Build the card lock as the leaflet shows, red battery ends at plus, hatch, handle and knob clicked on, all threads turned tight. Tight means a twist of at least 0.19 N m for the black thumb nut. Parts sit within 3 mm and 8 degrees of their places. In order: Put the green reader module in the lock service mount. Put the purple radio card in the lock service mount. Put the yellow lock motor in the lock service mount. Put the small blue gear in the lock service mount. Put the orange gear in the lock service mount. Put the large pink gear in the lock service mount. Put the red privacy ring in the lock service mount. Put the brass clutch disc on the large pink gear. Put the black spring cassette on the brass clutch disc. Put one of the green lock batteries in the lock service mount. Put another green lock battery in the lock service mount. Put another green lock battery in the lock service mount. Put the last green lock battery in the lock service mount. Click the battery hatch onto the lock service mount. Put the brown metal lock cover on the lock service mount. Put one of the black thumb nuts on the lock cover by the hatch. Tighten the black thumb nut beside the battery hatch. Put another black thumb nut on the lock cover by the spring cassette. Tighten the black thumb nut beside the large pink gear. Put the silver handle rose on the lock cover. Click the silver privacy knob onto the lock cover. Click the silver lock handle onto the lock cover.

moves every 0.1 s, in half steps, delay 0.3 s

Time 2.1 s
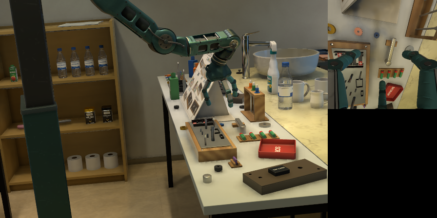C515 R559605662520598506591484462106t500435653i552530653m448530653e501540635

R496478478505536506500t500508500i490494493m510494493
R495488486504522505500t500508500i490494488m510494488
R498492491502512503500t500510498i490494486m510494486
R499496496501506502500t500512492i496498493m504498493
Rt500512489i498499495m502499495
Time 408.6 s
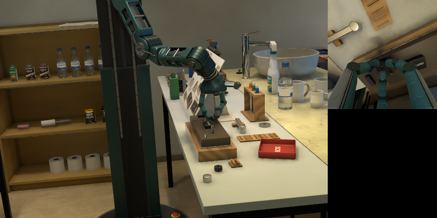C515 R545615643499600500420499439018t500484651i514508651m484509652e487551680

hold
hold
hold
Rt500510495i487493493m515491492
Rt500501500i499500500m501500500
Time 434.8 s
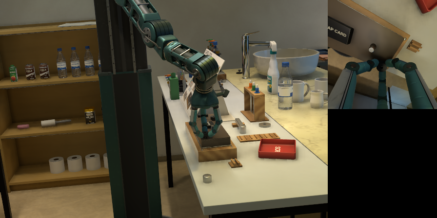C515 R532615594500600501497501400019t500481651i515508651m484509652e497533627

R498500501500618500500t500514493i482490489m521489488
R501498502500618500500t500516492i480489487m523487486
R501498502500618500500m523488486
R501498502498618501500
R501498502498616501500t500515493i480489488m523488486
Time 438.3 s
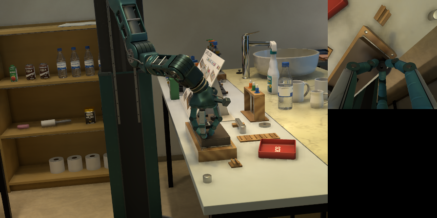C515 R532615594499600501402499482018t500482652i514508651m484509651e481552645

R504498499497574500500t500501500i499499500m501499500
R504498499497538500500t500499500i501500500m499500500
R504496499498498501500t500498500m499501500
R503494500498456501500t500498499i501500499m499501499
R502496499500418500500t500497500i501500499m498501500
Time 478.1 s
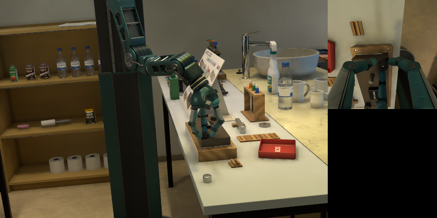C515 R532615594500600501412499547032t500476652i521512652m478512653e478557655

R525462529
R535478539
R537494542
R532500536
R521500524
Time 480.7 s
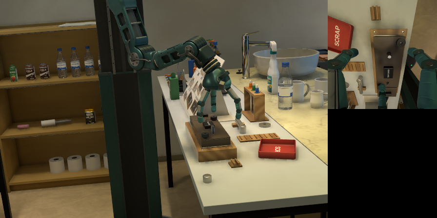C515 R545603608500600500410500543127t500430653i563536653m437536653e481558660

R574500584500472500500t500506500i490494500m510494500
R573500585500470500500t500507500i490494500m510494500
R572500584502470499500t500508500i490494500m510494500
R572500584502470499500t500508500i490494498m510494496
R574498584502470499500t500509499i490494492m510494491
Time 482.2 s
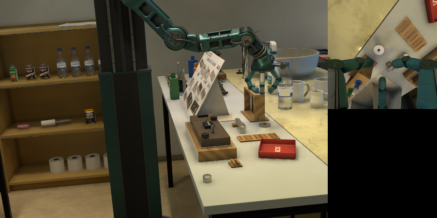C515 R598603667499600500404499473045t500468640i526515636m473515637e515542672

hold
hold
hold
R500506500
R500518500e500518500
R500536500e500536500
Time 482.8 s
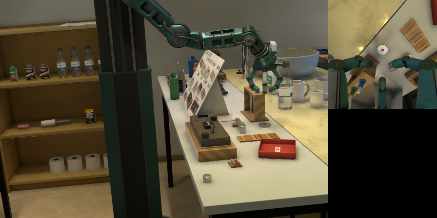C515 R600603670500600500405500470047t500468636i528516637m472516636e518540672

R500550500e500548500
R500554500e500546500
R500550500e500544500
R500544500e500544500
R500536500e498546501
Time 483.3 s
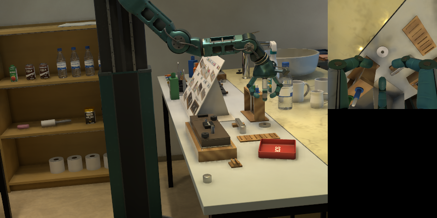C515 R600611670500600500405500470047t500468636i528516637m472516636e518546672

R500522500e497538500
hold
hold
hold
hold
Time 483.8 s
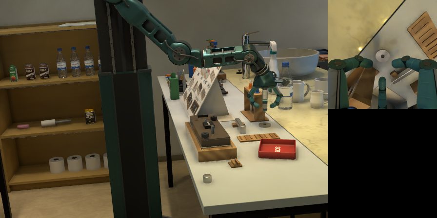C515 R600620670500600500405500470047t500468636i528516637m472516636e517557672

hold
R499516498
R499530498
R499534498
R500526500
R500520500
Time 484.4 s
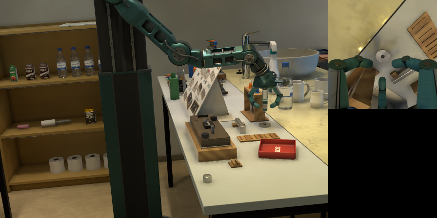C515 R600621670500600500405500470047t500468636i528516637m472516636e518557672

R500514500
hold
R500502500
hold
hold
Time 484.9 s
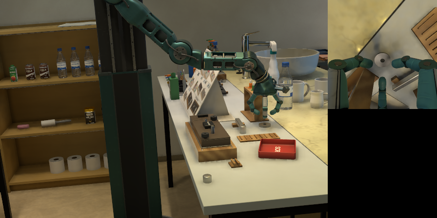C515 R599627669500600500405500470047t500468636i528516637m472516636e519556672

hold
R498520501499500498500
R500540503
R500546503
R501538502
R500528500
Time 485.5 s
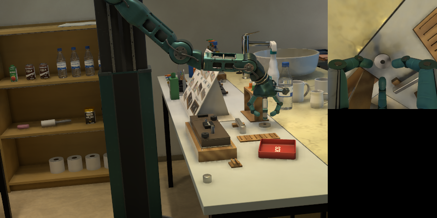C515 R599630670500600500405500470047t500468636i528516637m472516636e519556672

R500518500
hold
hold
hold
Rt500505500i496497500m504498500
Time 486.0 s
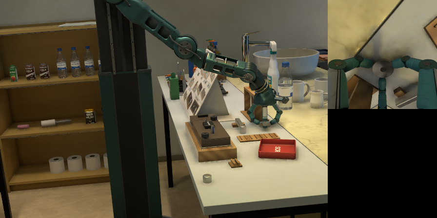C515 R599638670500600499405500470047t500468636i528516637m472516636e523552672

hold
Ri495497500m504498500
Ri498499498m502499499
Rt500504498i494497497m505497497
Rt500507497i491495495m509495495
Rt500507496i491495495
Ri491495495
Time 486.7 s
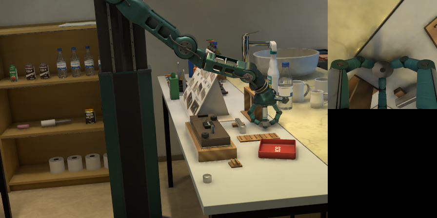C515 R600638670500600499405500470042t500471637i525515637m474515637e523551672

hold
Rt500506497
hold
R500486500
R501464502
R493442498503500500500
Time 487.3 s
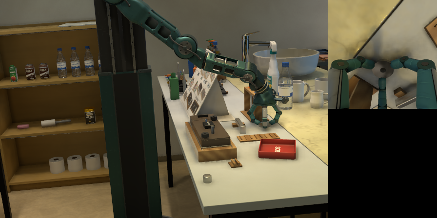C515 R599638670500600500405500470040t500472636i525514636m475514636e523551672

R477430493503496500500
R456430486500494500500
R429446476500488500500
R404462467500484500500
R394472463500482503500
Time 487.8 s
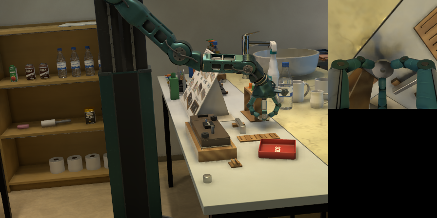C515 R598628669500600501405501469040t500472636i525514636m475514636e516559672

R392474464500482503500
R394474463501480502500
R394474463500480500500
R395474465498480501500
R396474466500482503500
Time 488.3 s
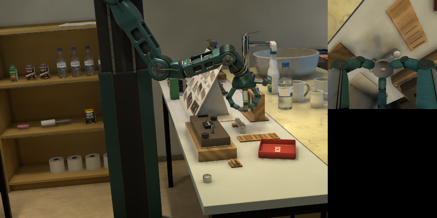C515 R575617662501600500410501457040t500472636i525514636m475514636e496572670

R400476465501482502500
R411478470501484502500
R433484478501488502500
R455490484500492503500
R474494489500494503500
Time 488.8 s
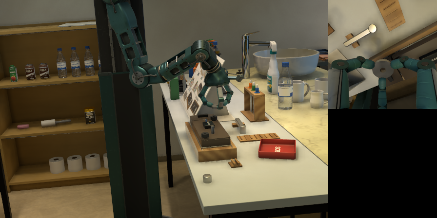C515 R548610654501600500418501443040t500472636i525514636m475514636e478578671

R485496494
hold
hold
hold
B502500500
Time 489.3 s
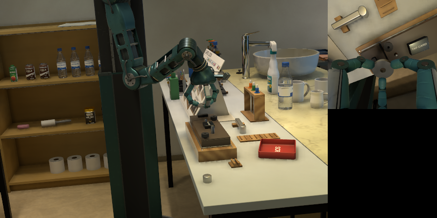C515 R537608650500600500422500437040t500472636i525514636m475514636e473579671

B510500500
B524500500
B540500499
B552500499
B560500499
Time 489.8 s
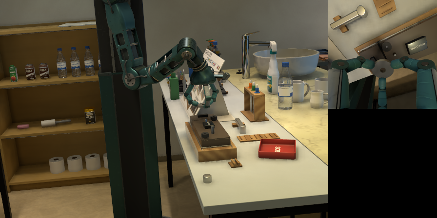C515 R537607648500600500422500437040t500472636i525514636m475514636e473579670

B562500500
R500500500 B559500500
B552500500
B541500500
B526500500
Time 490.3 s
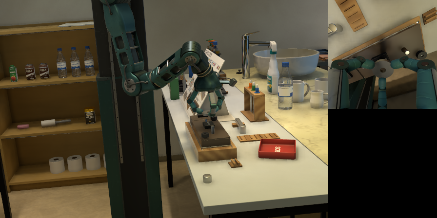C515 R539608619500600501422500437040t500472636i525514636m475514636e475579644

hold
hold
hold
hold
hold
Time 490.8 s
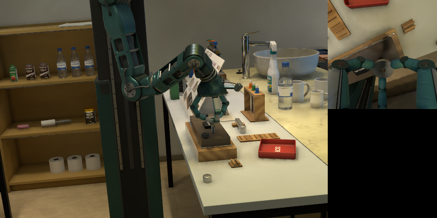C515 R540608603500600501422500437040t500472636i525514636m475514636e476579626

hold
hold
hold
Ri491496496m509496496
Ri491496496m509496496
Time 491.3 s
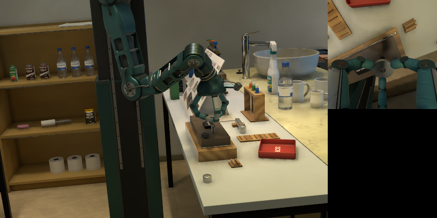C515 R540608605500600500422500437040t500472636i525514636m475514636e476579626

Ri491496496m509496496
R500508497i491496496m509496496
R500518497500498500500i491496496m509496496
R500522500i491496496m509496496
R501518502i491496496m509496496
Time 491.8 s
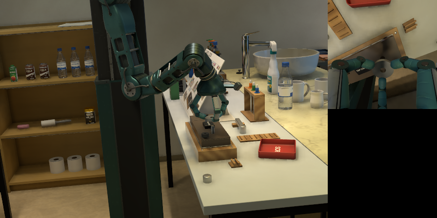C515 R540608605500600500422500437040t500472636i525514636m475514636e476579626

R501510502i491496496m509496496
Ri491496496m509497496
Ri491496496m509497496
Ri491496496m509497496
R500500500i491496496m509497496
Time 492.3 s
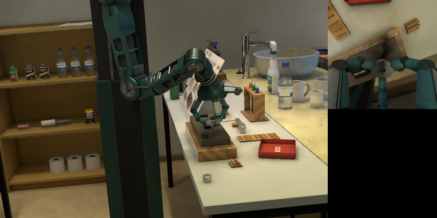C515 R540612605500600500423500437040t500472636i525514636m475514636e475579627

Ri491496496m509497496
Ri491496496m509497496
Ri491496496m509497496
Ri491496496m509497496
Ri491496496m509497496
Ri491496496m509497496
R500502500i491496496m509497496
R498504501i491496496m509497496
R498506501i491496496m509497496
R498506501i491496496m509497496
R498508501i491496496m509497496
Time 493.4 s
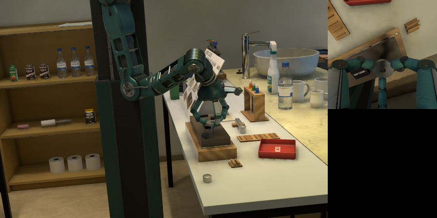C515 R540612605500600500423500437040t500472636i525514636m475514636e475579627

R498510501i491496496m509497496
R500510500i491496496m509497496
R500512500i491496496m509497496
R499512498i491496496m509497496
R499512498i491496496m509497496
